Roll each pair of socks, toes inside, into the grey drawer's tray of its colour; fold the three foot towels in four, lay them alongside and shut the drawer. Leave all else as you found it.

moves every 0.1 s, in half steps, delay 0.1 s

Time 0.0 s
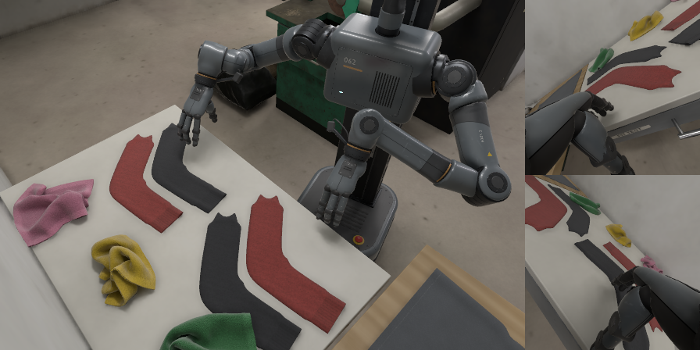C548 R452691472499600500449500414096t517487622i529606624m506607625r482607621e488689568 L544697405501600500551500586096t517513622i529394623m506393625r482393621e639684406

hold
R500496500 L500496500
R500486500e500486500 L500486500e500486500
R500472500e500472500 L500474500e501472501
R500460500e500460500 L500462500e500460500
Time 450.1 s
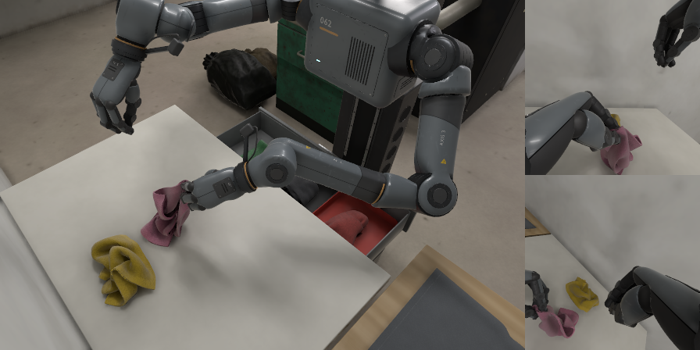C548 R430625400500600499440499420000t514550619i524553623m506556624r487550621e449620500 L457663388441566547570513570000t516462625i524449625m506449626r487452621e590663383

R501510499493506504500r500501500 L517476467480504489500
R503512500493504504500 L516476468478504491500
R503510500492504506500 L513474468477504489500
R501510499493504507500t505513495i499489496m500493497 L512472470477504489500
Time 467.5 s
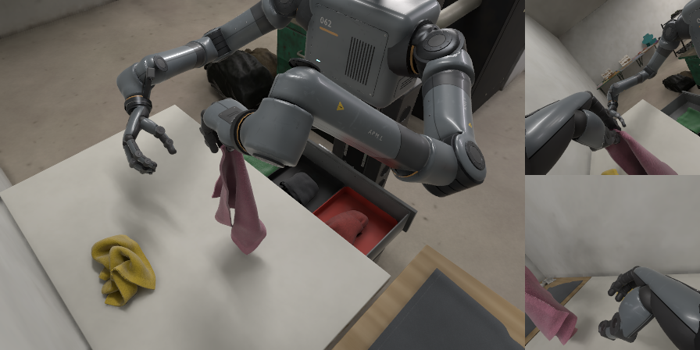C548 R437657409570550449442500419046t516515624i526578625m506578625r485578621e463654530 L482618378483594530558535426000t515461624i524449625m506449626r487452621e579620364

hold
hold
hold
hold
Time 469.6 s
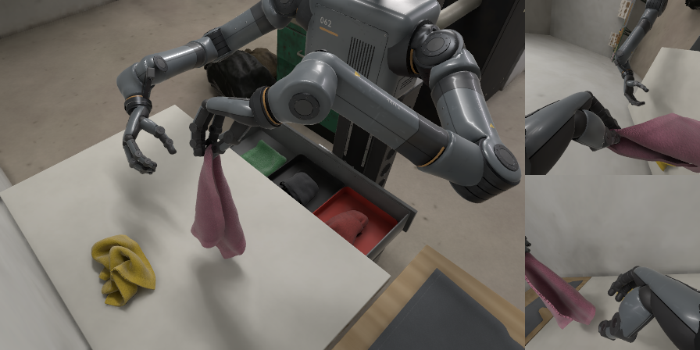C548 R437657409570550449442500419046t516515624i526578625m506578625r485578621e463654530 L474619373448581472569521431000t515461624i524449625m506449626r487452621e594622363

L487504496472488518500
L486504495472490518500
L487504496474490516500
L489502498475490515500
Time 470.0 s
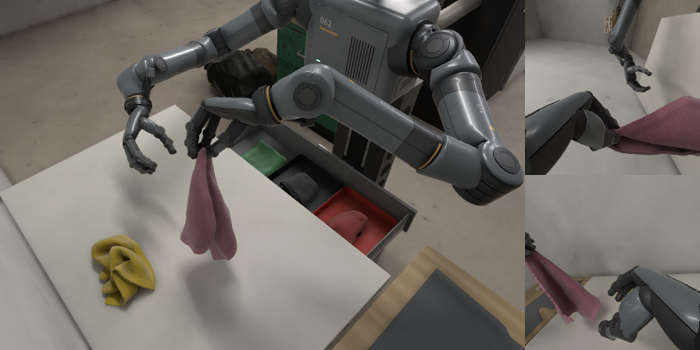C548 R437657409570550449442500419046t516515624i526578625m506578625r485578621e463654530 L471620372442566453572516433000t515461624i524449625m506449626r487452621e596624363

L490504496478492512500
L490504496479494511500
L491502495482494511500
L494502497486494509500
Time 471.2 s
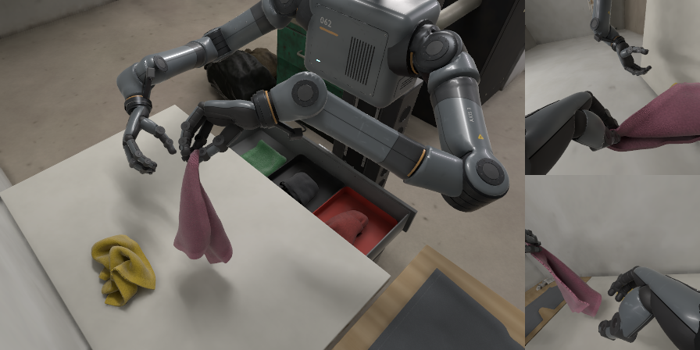C548 R437657409570550449442500419046t516515624i526578625m506578625r485578621e463654530 L467620370439545435576510436000t515461624i524449625m506449626r487452621e594632365

hold
hold
hold
hold
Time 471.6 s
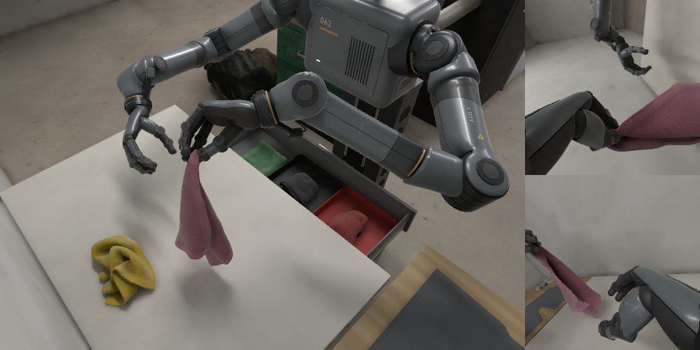C548 R437657409570550449442500419046t516515624i526578625m506578625r485578621e463654530 L467620370439545435576510436000t515461624i524449625m506449626r487452621e594632365

hold
hold
hold
hold
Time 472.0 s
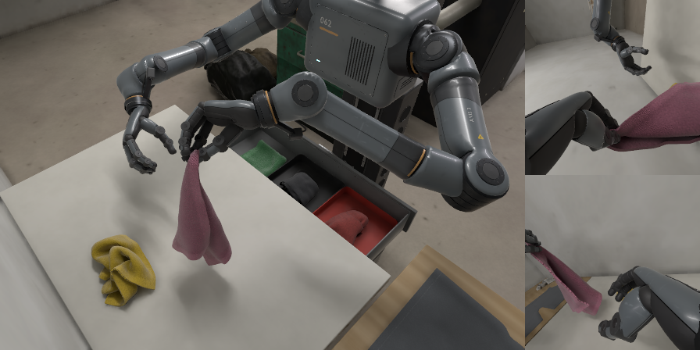C548 R437657409570550449442500419046t516515624i526578625m506578625r485578621e463654530 L467620370439545435576510436000t515461624i524449625m506449626r487452621e594632365

hold
hold
hold
hold
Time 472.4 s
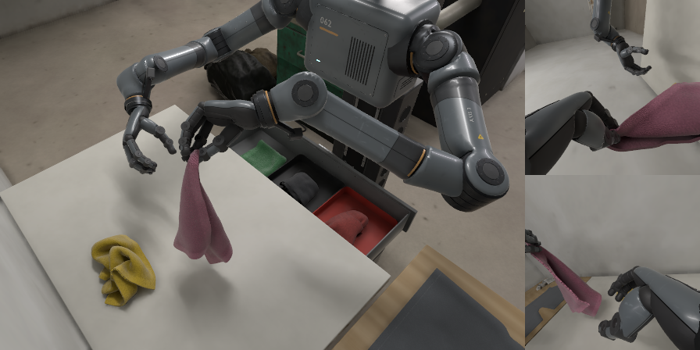C548 R437657409570550449442500419046t516515624i526578625m506578625r485578621e463654530 L467620370439545435576510436000t515461624i524449625m506449626r487452621e594632365

hold
hold
hold
hold
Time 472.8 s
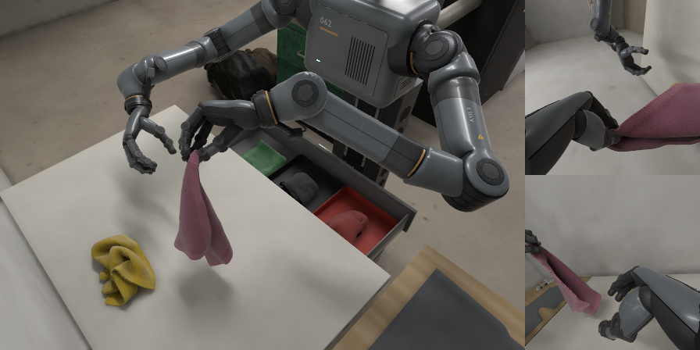C548 R437657409570550449442500419046t516515624i526578625m506578625r485578621e463654530 L467620370439545435576510436000t515461624i524449625m506449626r487452621e594632365

hold
hold
hold
hold
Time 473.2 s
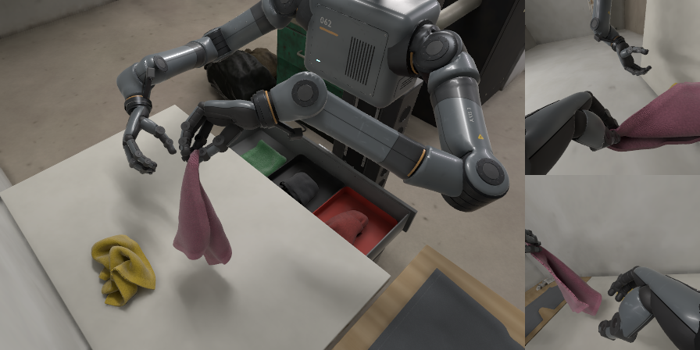C548 R437657409570550449442500419046t516515624i526578625m506578625r485578621e463654530 L467620370439545435576510436000t515461624i524449625m506449626r487452621e594632365

hold
hold
hold
hold
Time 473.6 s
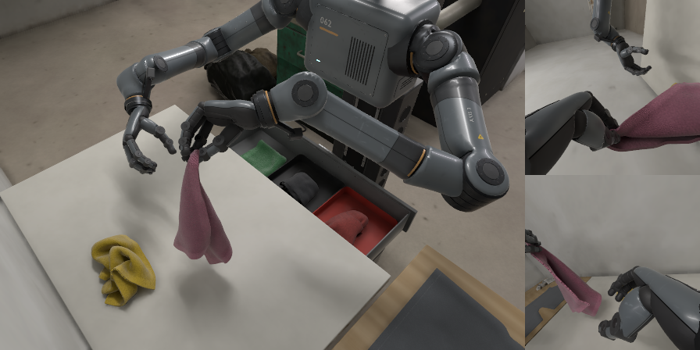C548 R437657409570550449442500419046t516515624i526578625m506578625r485578621e463654530 L467620370439545435576510436000t515461624i524449625m506449626r487452621e594632365

hold
hold
hold
R506502481498494496500
R513506463496488493500
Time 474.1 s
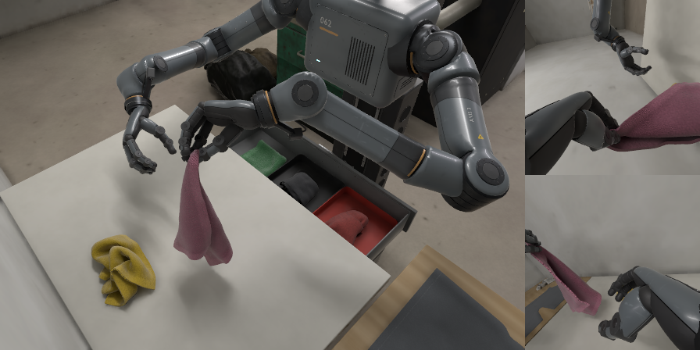C548 R437657409571549449442500419046t516515624i526578625m506578625r485578621e463654530 L467620370439545435576510436000t515461624i524449625m506449626r487452621e594632365

R519508447495482490500
R522510438494480489500
R526510434492478488500
R530512438494480489500
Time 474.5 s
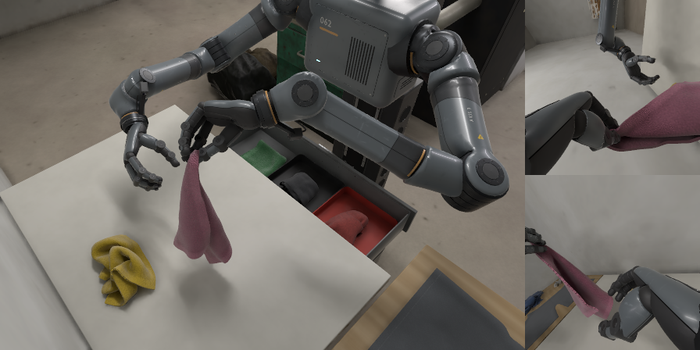C548 R442659398581541458454500411046t516515624i526578625m506578625r485578621e462655517 L467620370439545435576510436000t515461624i524449625m506449626r487452621e594632365

R532508448495486490500
R533510459497490494500
R532510472
R529508481t500501500i500499500m500499500r500499500
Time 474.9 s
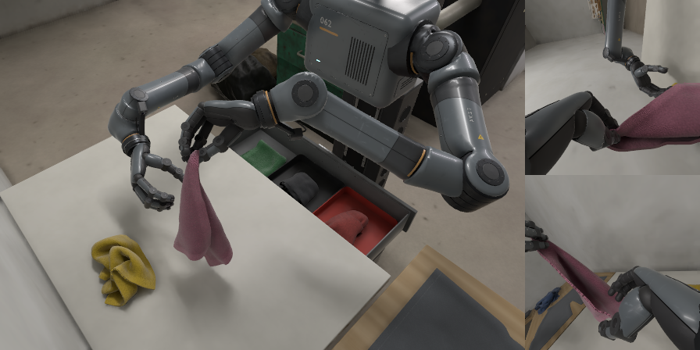C548 R449661387588535466464500407046t516515624i526578625m506578625r485579621e463655503 L467620370439545435576510436000t515461624i524449625m506449626r487452621e594632365

R531510485e504506501
R531510488i500498500m500498500r500498500
R529510489t501505500i500498500m500499500
R528510491499500499500t500501500m500499500
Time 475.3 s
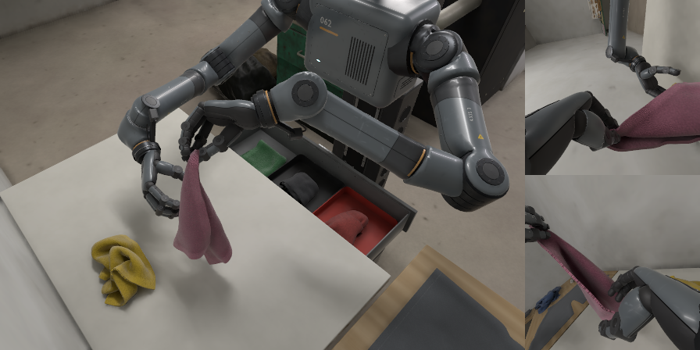C548 R456663384587535466464500407044t517516624i526577625m506577625r485577621e465657502 L467620370439545435576510436000t515461624i524449625m506449626r487452621e594632365

R527510492t500505500i500498500m500499500
R521510495t500499500i500499500m500499500r500499500
R517508497
R513504498
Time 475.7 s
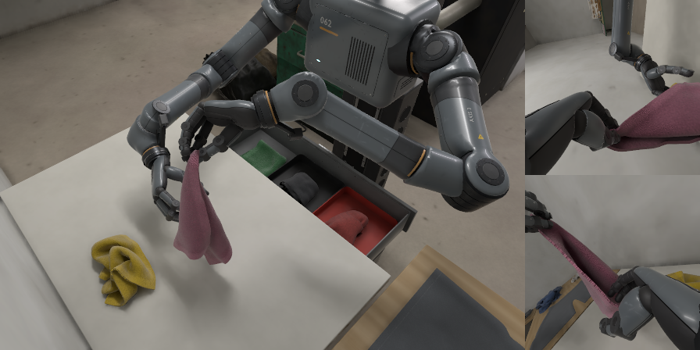C548 R461665382587534466464499407040t517519624i526575625m506576624r485576621e466659503 L467620370439545435576510436000t515461624i524449625m506449626r487452621e594632365

R507502498
hold
hold
hold
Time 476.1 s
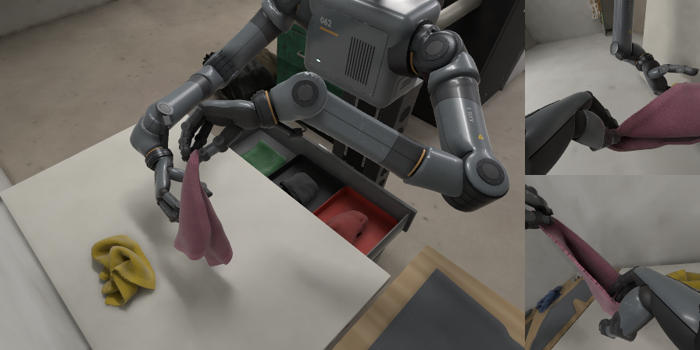C548 R462666382587534466464499407041t517518624i526575625m506576624r485576621e467659503 L467620370439545435576510436000t515461624i524449625m506449626r487452621e594632365

hold
hold
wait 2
Rt500502500i500498500m500498500r500497500
Rt500504500m500499500
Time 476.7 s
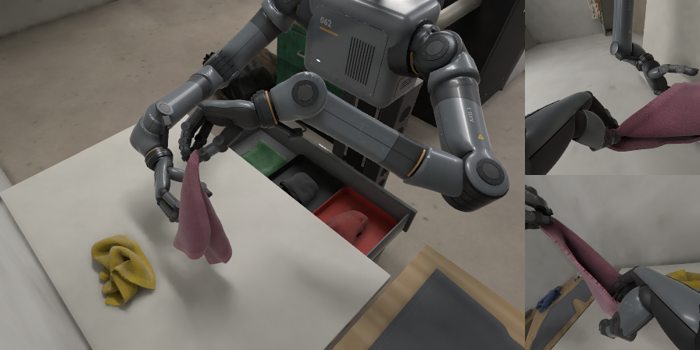C548 R462666382587534466464499407041t517518624i526575625m506576624r485576621e467659503 L467620370439545435576510436000t515461624i524449625m506449626r487452621e594632365

Rt501513498i499493499m500496499
Rt500502500i500499500m500499500
Rt501510498i499493499m500496499r500495500
R501498501t499498501i500500501m500500501r500498500
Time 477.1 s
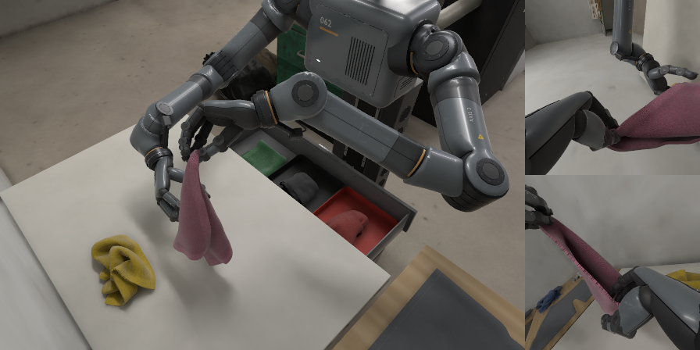C548 R462666382587534466464499407030t517525623i526571624m506573624r485573621e467659503 L467620370439545435576510436000t515461624i524449625m506449626r487452621e594632365

Rt500502500i500496500m500496500r501494500
R500496500t499500501i500497501m500496501r501494500
Rt500505500i500495500m500493500
R501496499t500503500i500495500m500490500r501494500
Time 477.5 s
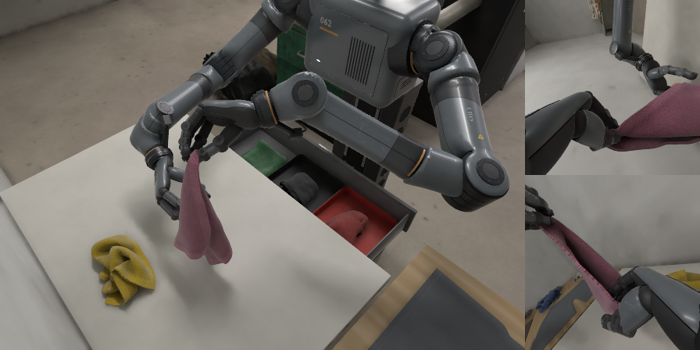C548 R462665382587534466464499407025t517527623i525567625m506569625r486566621e467659503 L467620370439545435576510436000t515461624i524449625m506449626r487452621e594632365

Rt500503500i499494500m500495500r501494500
Rt500503500i499494500m500495500r501494500
R501498501i499494500m500495500r501494499
Rt500503500i499494500m500495500r501494499
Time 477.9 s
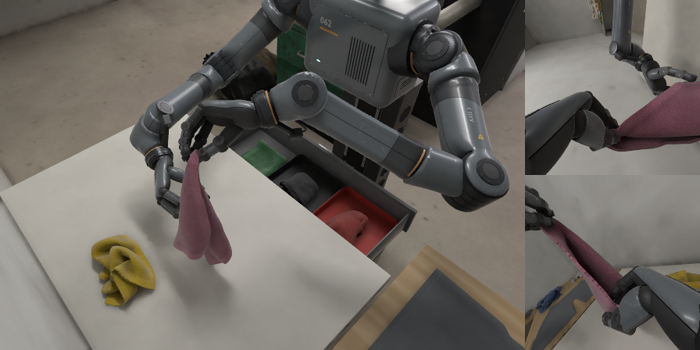C548 R462665382587534466464500407013t517531623i525560625m506561625r486559621e467659503 L467620370439545435576510436000t515461624i524449625m506449626r487452621e594632365

Rt500504500i499494500m500495500r501494500
Ri499494500m500495500
Rt500504500i499493499m500495500r500495500
Rt500504501i499493499m500494500r501494500
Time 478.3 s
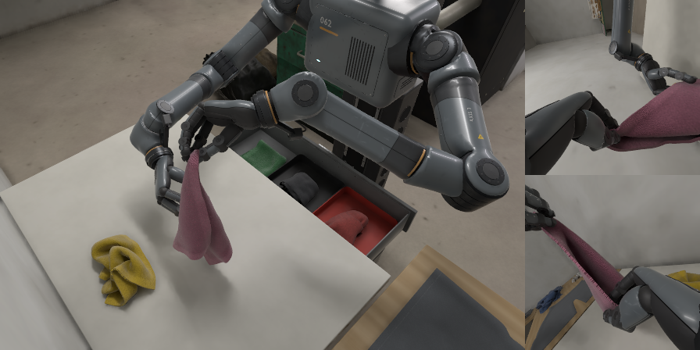C548 R462665382587534466464499407003t517535623i524553625m506555625r487553621e467659503 L467620370439545435576510436000t515461624i524449625m506449626r487452621e594632365

Rt500505500m500494500
Rt500506500m500494500
Rt500509497i500495498m500497498
Rt502522492i499488495m500494496
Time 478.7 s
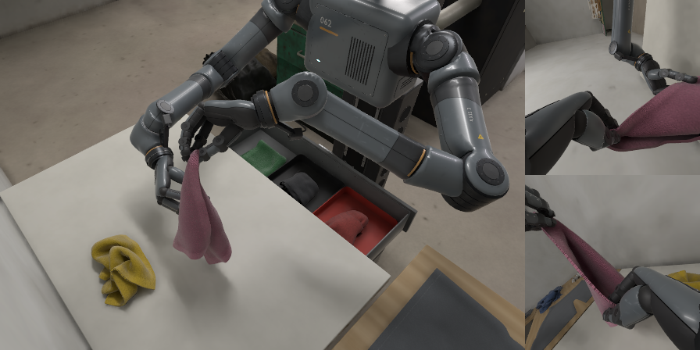C548 R462665382587534466464499407000t517535625i524550625m506550625r487547621e467659503 L467620370439545435576510436000t515461624i524449625m506449626r487452621e594632365

Rt504534485i498481491m500490494
Rt505538482i498480490m500489494
Rt505537483
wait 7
R495496506502500504500 L499500499506494497500
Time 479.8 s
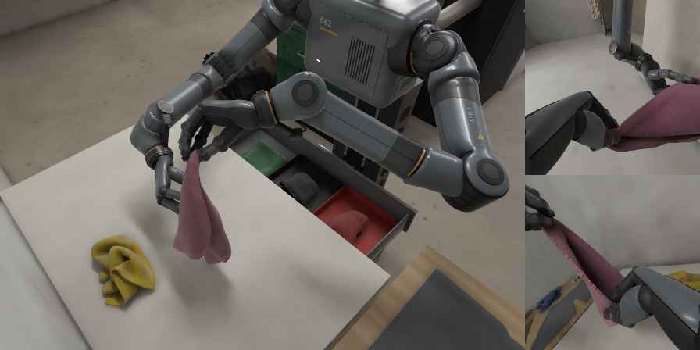C548 R462665382587534466464499407000t517538624i524551625m506550625r487547621e467659503 L467620370439545435576510436000t515461624i524449625m506449626r487452621e594632365

R486492512500502511500 L497502497510488495500
R479488516501504517500 L497502497515484492500
R474488519502504521500 L496502496521482492500
R471484522504506523500 L494502497524480492500
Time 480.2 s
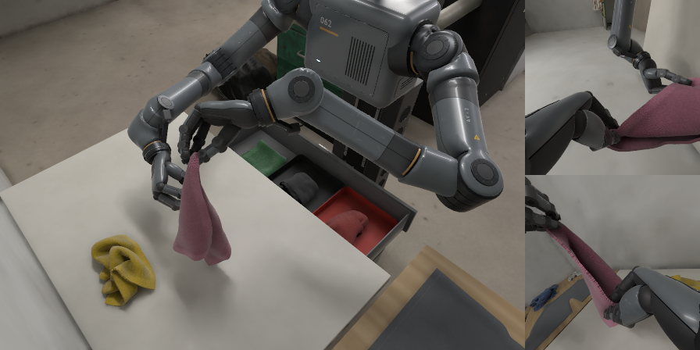C548 R460664384584541464462497407000t517538624i524551625m506550625r487547621e465658505 L467621369446552434581511442000t515461624i524449625m506449626r487452621e591632365

R471484522502506524500 L494504495524478492500
R472484521502506524500 L494506495522478494500
R474484519504506523500 L494506495522478494500
R477484516502506521500 L497506494523480496500
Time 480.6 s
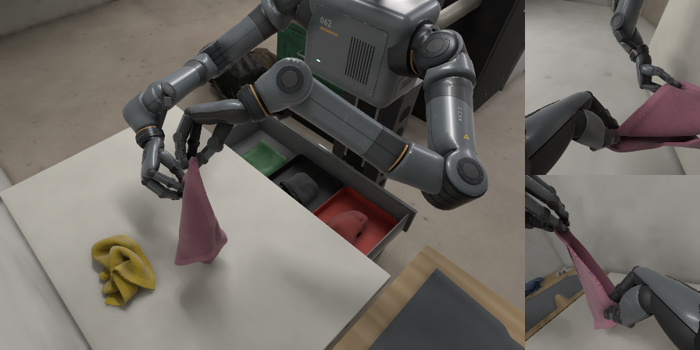C548 R453661388574556462459492409000t517538624i524551625m506550625r487547621e462655511 L466622368459566437589516458000t515461624i524449625m506449626r487452621e584632366

R479482513502506521500 L497506494521482498500
R481482515503506520500 L497506494521482498500
R481482515503506520500 L497504494520482499500
R481482512503506520500 L497506494521482501500
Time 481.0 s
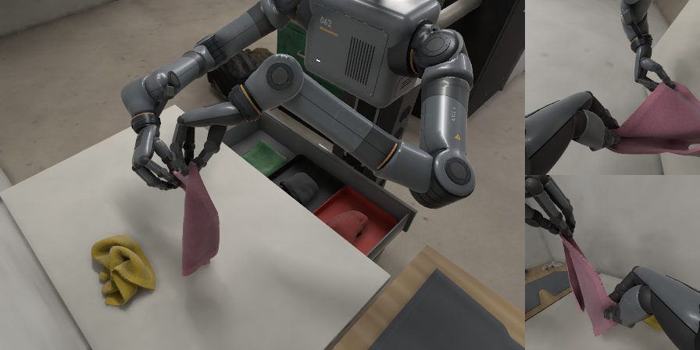C548 R448658392562568460456487411000t517538624i524551625m506550625r487547621e459652515 L466624367470577444595519474000t515461624i524449625m506449626r487452621e579632367

R482480511503506520500 L496508493521484501500
R485480510503506520500 L497510492521484501500
R485480510503506520500 L498508493520482502500
R483480509503506520500 L497508494521482504500
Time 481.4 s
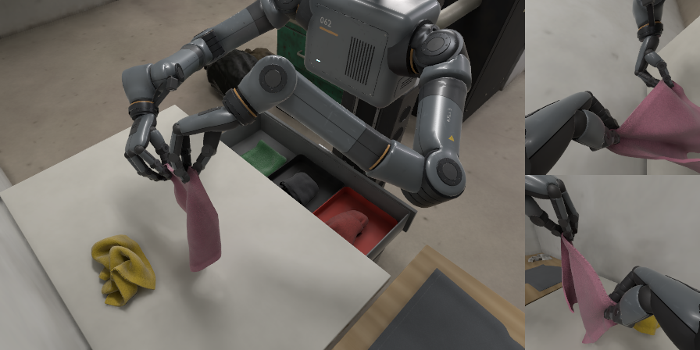C548 R443654394549577459454483413000t516538624i524551625m506550625r487547621e458649518 L465626366476585453597522490000t515461624i524449625m506449626r487452621e577633368

R483480509503508520500e489480512 L497508494520484505500
R485478508503508520500 L498510493520484505500
R486478506505508521500 L498510493520484505500
R487478505505508521500 L498510493519484506500
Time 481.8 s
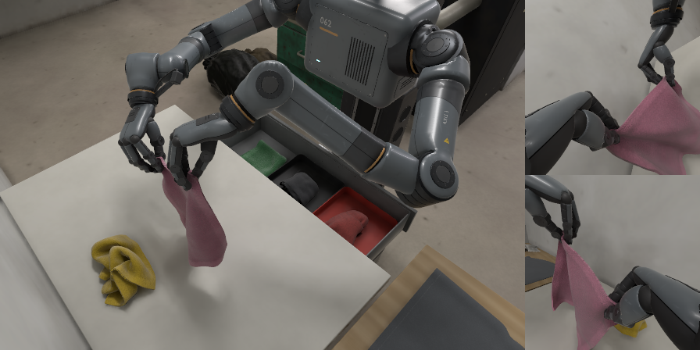C548 R439650396535584459452478415000t516538624i524551625m506550625r487547621e455645520 L465628365479591464597525506000t515461624i524449625m506449626r487452621e575636369

R487478505503508520500 L500510494519484509500
R489476503503510520500 L500512494519484509500
R489474500505510521500 L498512493520482511500
R490472499506510522500 L500514492522482512500
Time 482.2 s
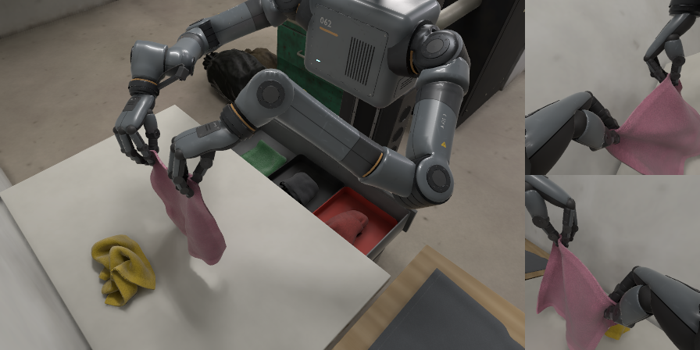C548 R435645397519590460450474418000t516538624i524551625m506550625r487547621e454642520 L464631364477594475593529521000t515460624i524449625m506449626r487452621e575640371

R490472499506512522500 L500514492522482512500
R491472497506512522500 L500514492519482512500
R493474496505510521500 L500512494516484512500
R494478497503508517500 L500512497513488512500
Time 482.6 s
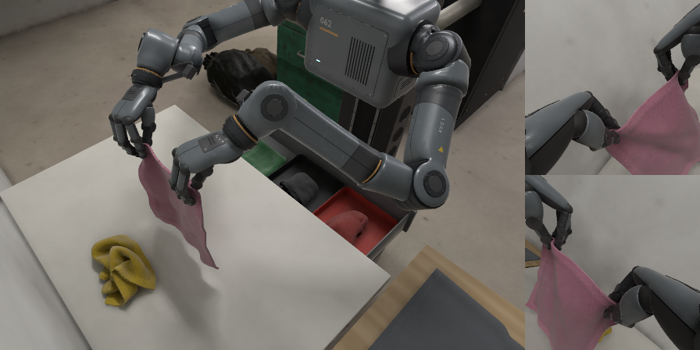C548 R432639397500593463448469421000t516538624i524551625m506550625r487547621e453639518 L464634363471595486586532539000t515460624i524449625m506449626r487452621e575645373

R496484499503506514500 L500508497510490510500e510512504
R499490499 L500504497506494505500
R499496499500502503500
L500500500
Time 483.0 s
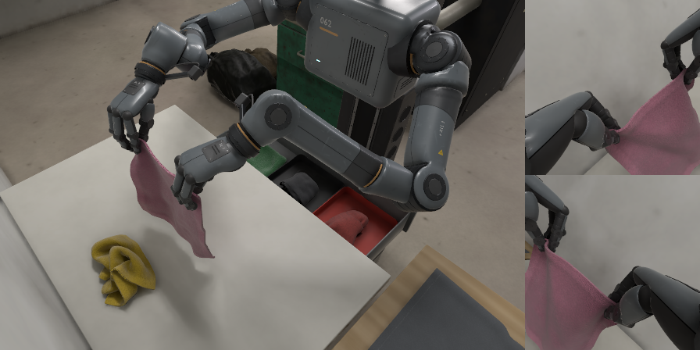C548 R431636397489593466447465422000t516538624i524551625m506550625r487547621e452637516 L463636362465593491581535547000t514460624i524449625m506449626r487452621e577648375

hold
hold
hold
hold
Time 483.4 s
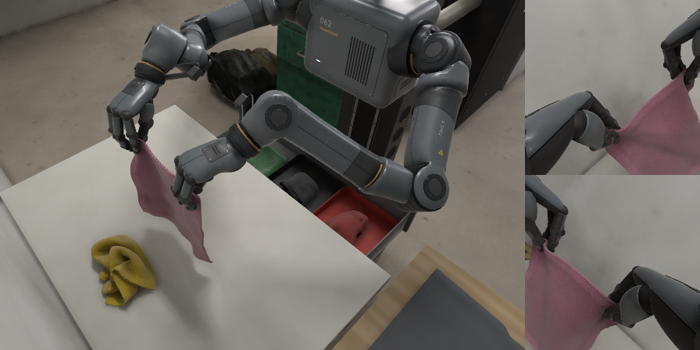C548 R431636397489593466447465423000t516538624i524551625m506550625r487547621e452637515 L463636362465593491581535547000t514460624i524449625m506449626r487452621e577648375

hold
hold
hold
hold
